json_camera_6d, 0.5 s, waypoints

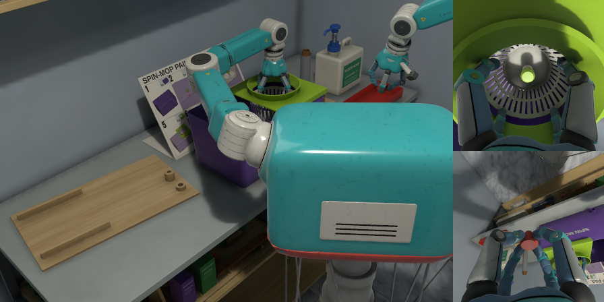R 443 -187 1410, -4 65 76, -90 -35 25, 21, tips 0 -17 122, 18 0 122, 0 17 122, -17 0 122. L 158 -193 1656, 6 82 56, 75 -41 52, 120, tips 0 64 124, 63 0 121, 0 -69 123, -68 0 124. Base. Camera 961, -5 -83 -55
{"right": {"position": [0.443, -0.187, 1.410], "rotation": [-0.432, 0.677, -0.596, -0.901, -0.352, 0.253], "gripper": 0.021, "thumb": [0.000, -0.017, 0.122], "index": [0.018, 0.000, 0.122], "middle": [0.000, 0.017, 0.122], "ring": [-0.017, 0.000, 0.122]}, "left": {"position": [0.158, -0.193, 1.656], "rotation": [-0.659, -0.389, 0.644, 0.749, -0.413, 0.518], "gripper": 0.120, "thumb": [0.000, 0.064, 0.124], "index": [0.063, 0.000, 0.121], "middle": [0.000, -0.069, 0.123], "ring": [-0.068, 0.000, 0.124]}, "base": [0.000, 0.000, 0.000]}

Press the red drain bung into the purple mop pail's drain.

{"right": {"position": [0.443, -0.187, 1.412], "rotation": [-0.432, 0.676, -0.597, -0.901, -0.352, 0.254], "gripper": 0.006, "thumb": [0.002, 0.010, 0.103], "index": [-0.022, -0.005, 0.087], "middle": [0.010, -0.017, 0.096], "ring": [0.012, -0.007, 0.102]}, "left": {"position": [0.157, -0.196, 1.654], "rotation": [-0.666, -0.387, 0.638, 0.744, -0.405, 0.531], "gripper": 0.126, "thumb": [0.000, 0.077, 0.120], "index": [0.089, 0.000, 0.112], "middle": [0.000, -0.094, 0.109], "ring": [-0.097, 0.000, 0.107]}, "base": [0.000, 0.000, 0.000]}
